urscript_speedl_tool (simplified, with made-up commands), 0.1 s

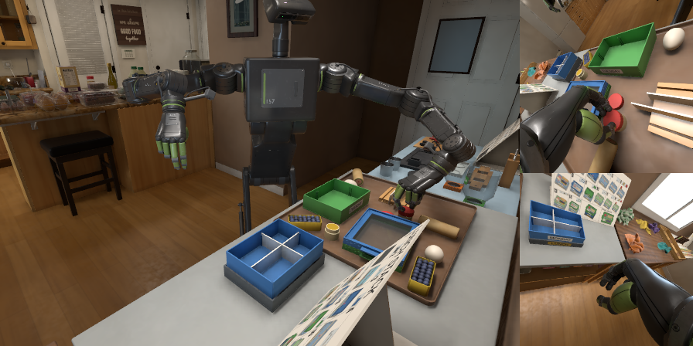R -218 292 742, -1 100 7, 12 7 -99, 17, tips 15 31 125, 24 63 125, 6 63 125, -10 41 66, -21 39 60. L 470 455 783, 1 100 0, 100 -1 8, 21, tips 17 -31 123, 23 -67 125, 6 -65 124, -10 -42 59, -21 -40 54. Base. Camera 512, 0 40 92, 100 0 0

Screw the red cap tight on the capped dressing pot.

right: speedl(in_tool([-0.007, 0.002, 0.003, 0.00, 0.00, 0.00]), a=5)
right: rq_move(210)
right: set_thumb([0.000, 0.000, 0.000])
right: set_index([0.000, 0.000, 0.000])
right: set_middle([0.000, 0.000, 0.000])
right: set_ring([0.000, 0.000, 0.000])
right: set_little([0.000, 0.000, 0.000])
left: speedl(in_tool([-0.002, -0.008, -0.016, 0.00, 0.00, 0.00]), a=5)
left: rq_move(231)
left: set_thumb([0.000, 0.000, 0.000])
left: set_index([0.000, 0.000, 0.000])
left: set_middle([0.000, 0.000, 0.000])
left: set_ring([0.000, 0.000, 0.000])
left: set_little([0.000, 0.000, 0.000])
set_base([0.000, 0.000, 0.00])
